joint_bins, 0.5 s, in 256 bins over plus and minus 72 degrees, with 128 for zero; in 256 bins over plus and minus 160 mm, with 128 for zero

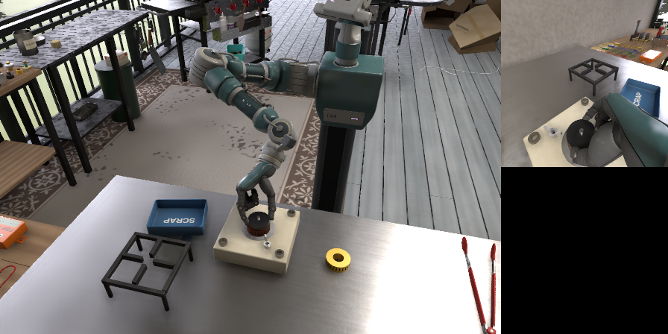R joints 117 42 -119 112 52 -73 151, 629 -115 86, 53 32 -79, 52 -86 0, 29, tips 15 16 124, 15 76 126, 7 43 65, -10 41 58, -22 40 53. Torso joints 601. Base. Camera 1265 81 736, -76 -25 -60, -29 96 -3

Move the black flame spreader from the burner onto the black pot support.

132 133 133 119 136 131 111 36 128 128 128 128 128 128 128 129 125 128 128 128 128 129 126 128 128 128 128
